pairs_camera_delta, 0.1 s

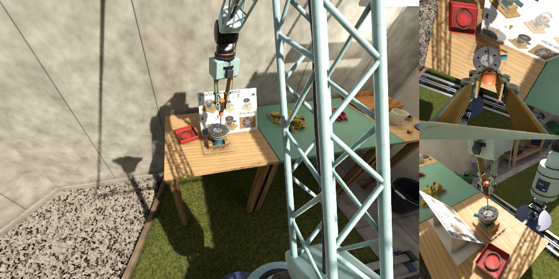R 66 -186 898, 0 74 67, 90 -28 32, 31. Base. Camera 778, 0 -74 -67

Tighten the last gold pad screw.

position x=-1 y=+0 z=+1 rotation rx=+0.0 ry=-15.2 rz=-13.7 grip=-30 | base forward=+0 left=+0 turn_left=+0.0
